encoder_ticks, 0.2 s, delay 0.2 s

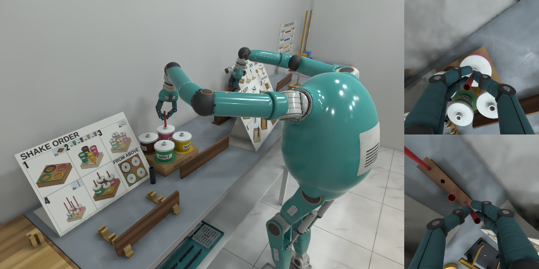R joints 98 36 -63 70 -103 87 -100, 619 -51 171, 28 8 -96, 87 -45 22, 2, tips 0 -10 145, 12 7 145, -12 11 146. L joints 73 88 -49 86 87 -87 87, 521 492 183, 23 10 -97, -33 -93 -18, 2, tips 0 10 146, 12 -7 146, -12 -11 147. Torso joints 469. Base. Camera -508 1096 722, 68 -55 -48, -63 -78 0
3164,2453,1336,2847,877,3036,914,2,0,-10,145,12,7,145,-12,11,146,2875,3051,1486,3032,3034,1059,3033,2,0,10,146,12,-7,146,-12,-11,147,469,0,0,2048

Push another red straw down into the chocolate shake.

3164,2453,1336,2847,877,3036,914,0,0,-8,144,12,7,145,-12,8,145,2856,3050,1483,3038,3030,1080,3037,0,0,8,145,12,-7,146,-12,-9,146,469,0,0,2048
